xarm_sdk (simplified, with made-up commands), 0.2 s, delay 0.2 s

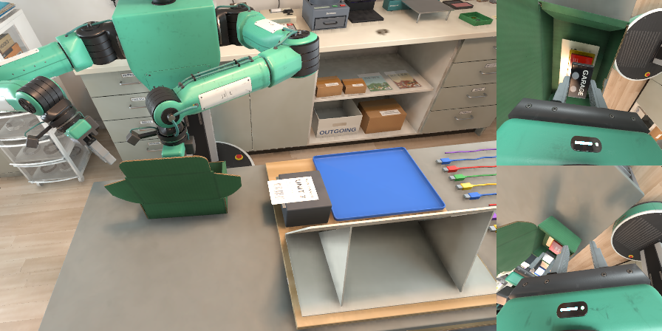R 524 -206 128, 19 42 -89, -73 -54 -41, 41. L 593 -7 93, 1 -1 -100, -99 13 -1, 37. Base. Camera 1164 92 659, -70 9 -71, 18 98 -5
right.set_servo_cartesian([524.0, -206.0, 128.5, -155.1, 11.7, -48.3])
right.set_gripper_position(315)
left.set_servo_cartesian([592.9, -7.5, 93.3, -179.6, -0.3, -97.3])
left.set_gripper_position(288)
base.move(0.0, 0.0, 0.0)

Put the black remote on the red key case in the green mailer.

right.set_servo_cartesian([524.2, -206.1, 128.3, -155.1, 11.8, -48.3])
left.set_servo_cartesian([593.2, -7.2, 54.6, -179.7, -0.2, -97.3])
left.set_gripper_position(259)
base.move(0.0, 0.1, 0.0)
